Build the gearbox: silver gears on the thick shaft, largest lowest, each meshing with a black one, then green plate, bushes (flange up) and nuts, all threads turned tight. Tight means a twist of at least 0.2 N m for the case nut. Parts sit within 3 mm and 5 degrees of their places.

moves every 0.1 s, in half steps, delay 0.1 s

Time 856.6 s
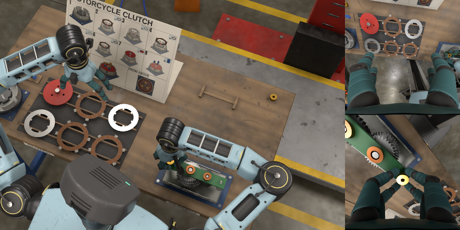C564 R503841372500600500412500453010t519486631i519513631m481513631r481487631e570788337 L440788410500600500596500471112t519566631i519434631m481434631r481566631e374756379

R499500498500360500500
R502498499502360499500
R502498499502360499500
R500498497500360500500
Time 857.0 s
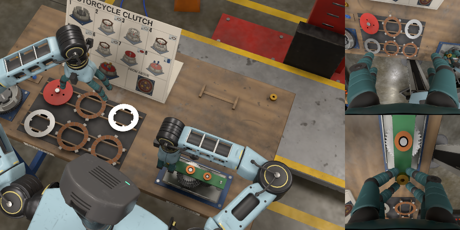C564 R503841372500600500475500403013t519485631i519514631m481515631r481486631e570787337 L440788410500600500596500471112t519566631i519434631m481434631r481566631e374756379

R500500497500360500500
R500500497500360500500e500496500
R500500497500362500500
R500498497500362500500
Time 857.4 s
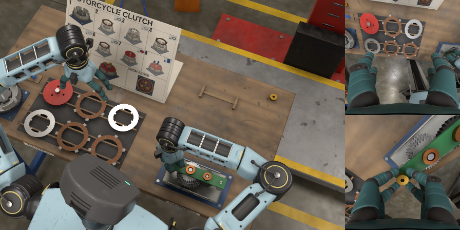C564 R503841372500600500554500416013t519486631i519514631m481515631r481486631e570788337 L440788410500600500596500471112t519566631i519434631m481434631r481566631e373756379

R499498498500360500500
R499498498500360500500
R500500500500360500500
R502500499500360500500
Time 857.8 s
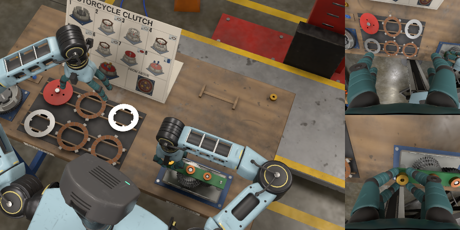C564 R503841372500600500599500483013t519486631i519514631m481515631r481486631e570787337 L440788410500600500596500471112t519566631i519434631m481434631r481566631e373756379

R500500497500360500500e500498500
R500498497500360500500
R500498497500362500500
R500500497500362500500
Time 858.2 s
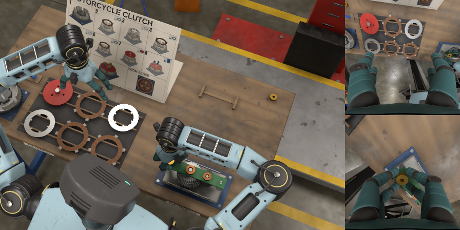C564 R503841372501600500579500561013t519486631i519514631m481515631r481486631e570787337 L440788410500600500596500471112t519566631i519434631m481434631r481566631e373756379

R500500497500360500500
R502500499500360500500t500504500i500495500m500495500r500505500
R500498500500360500500e501492502
R499498498500360500500i500495500r500505500
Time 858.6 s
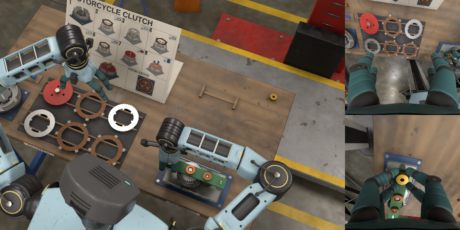C564 R503841372500600500508500600012t519486631i519514631m481514631r481486631e570787337 L440788410500600500596500471112t519566631i519434631m481434631r481566631e373756379

R499498498500360500500t500504500i500495500m500495500r500505500
R499498498500368500500t500504500i500495500m500495500r500505500
R500500497499408498500t500504500i500495500m500495500r500505500
R502500499m500496500
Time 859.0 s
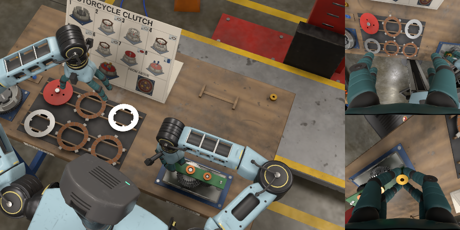C564 R503841372500600500433500574001t519491631i519508631m481508631r481492631e570787337 L440788410500600500596500471112t519566631i519434631m481434631r481566631e374756379

Rt500501499i500495497m500496498r500505497
R502500499500508500500t500506497i500488494m500490495r500512494
R502500499501548502500t500509496i500485492m500486493r500516492
R502500499501592502500r500515493
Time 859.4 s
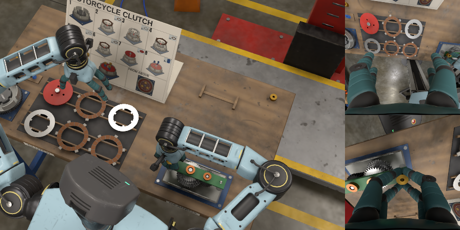C564 R503841372501600500420501560000t519493630i519507631m481506631r481494631e570787337 L440788410500600500596500471112t519566631i519434631m481434631r481566631e374756379

R502498499500624500500
R502498499500638500500
R502498499500640500500i500487494e498498501
R502500499500642500500
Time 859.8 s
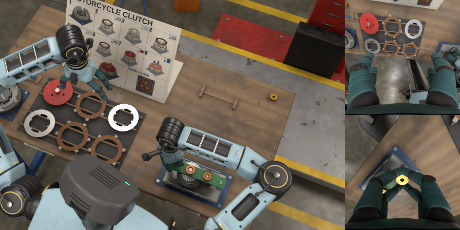C564 R503841372500600500469500595000t519496629i519503630m481506631r481495631e570787337 L440788410500600500596500471112t519566631i519434631m481434631r481566631e374756379

R500500497501640502500
R500500497501640502500
R500500497502640499500e501494502
R500500497500640500500
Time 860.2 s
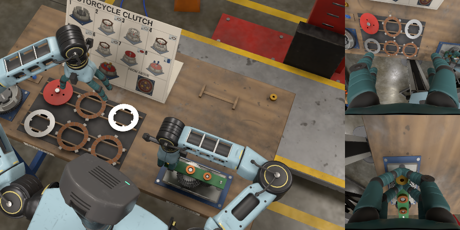C564 R503841373500600500549500587000t519495630i519503630m481506631r481495631e570787337 L440788410500600500596500471112t519566631i519434631m481434631r481566631e373756379

R500500497500640500500
R500500497501640502500
R499500498500640500500
R499500498500640500500
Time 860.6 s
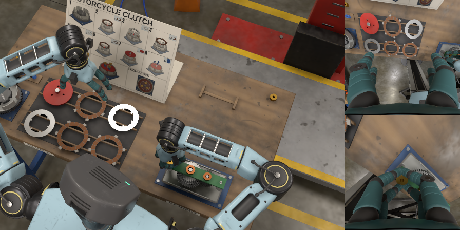C564 R503842372500600500597500522000t519495630i519503630m481506631r481495631e570787337 L440788410500600500596500471112t519566631i519434631m481434631r481566631e374756379

R499500498500640500500
R500498500502640499500r500511494
R502500499500640500500
R502500499500640500500e498496501
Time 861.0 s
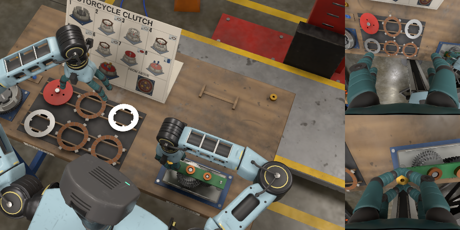C564 R503842372500600500582500443000t519495630i519503630m481505631r481498630e570788337 L440788410500600500596500471112t519566631i519434631m481434631r481566631e374756379

R502500499500640500500
R502500499500640500500
R502500499500640500500
R502500499500640500500
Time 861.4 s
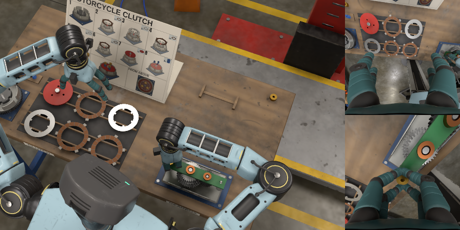C564 R503842372500600500514500401000t519495630i519503630m481505631r481498630e570787337 L440788410500600500596500471112t519566631i519434631m481434631r481566631e374756379

R502500499500640500500
R502500499500638500500e497498502
R502500499500638500500
R502500499500640500500
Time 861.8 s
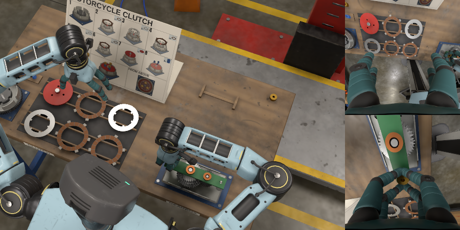C564 R503842372500600500436500423000t519496630i519503630m481506631r481498630e570788337 L440788410500600500596500471112t519566631i519434631m481434631r481566631e373756379

R500500497500640500500
R499500498500632500500
R499500498500594500500
hold
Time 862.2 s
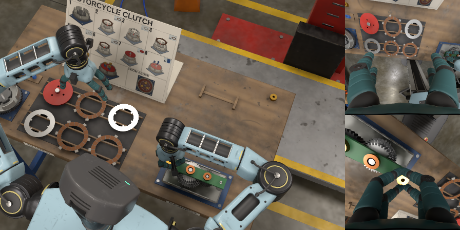C564 R503842372500600500401500484000t519496630i519503630m481506631r481498630e570788337 L440788410500600500596500471112t519566631i519434631m481434631r481566631e373755379

hold
R502498499500504500500
Rt500503499i500493497m500491496r500507497
Rt500504498i500492496m500489495r500508496
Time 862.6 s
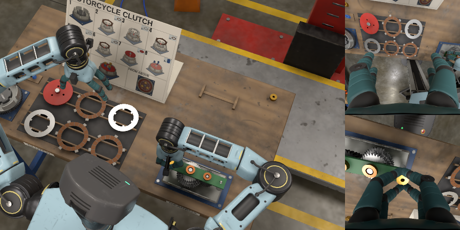C564 R503842372500600500401500515000t519495630i519503630m481506631r481498630e570788337 L440788410500600500596500471112t519566631i519434631m481434631r481566631e373755379

Rt499505498i500491495m500488494r500509496
R500500500501498502500t499504498i500493496m500490495r500507496
R500500500501496502500t499498500i500500499m500497498r500500499
R500500500500470500500t500492501i500509501m500506500r500491501e501490502
R502498499500428500500t500491501i500512501m500509500r500488501
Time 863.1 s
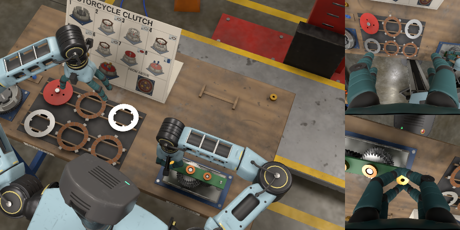C564 R503842372500600500401500515000t519495630i519502629m481506631r481497630e570788337 L440788410500600500596500471112t519566631i519434631m481434631r481566631e373755379

R502498499500390500500t500490502i500513502m500510501r500488502
R499498498500368500500t500495501i500511502r500492501
R499500498500362500500t500498500m500502500r500497500
R499500498502360499500t500501500i500501500r500499500
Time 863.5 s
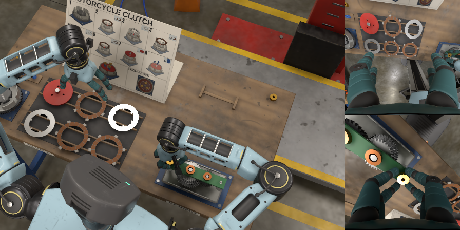C564 R503842373500600500407500463013t519485631i519514631m481514631r481486631e570787337 L440788410500600500596500471112t519566631i519434631m481434631r481566631e374756379

R500500497502360499500i500498500
R500498497500360500500
R500498497499360498500e500492503
R500500497500362500500
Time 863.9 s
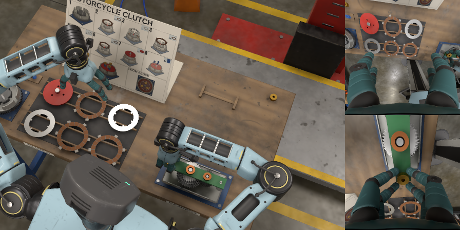C564 R503842373500600500465500406013t519486631i519515631m481514631r481485631e570788337 L440788410500600500596500471112t519566631i519434631m481434631r481566631e374756379

R500500497502360499500
R499500498500360500500
R499498498500360500500
R499498498500362500500
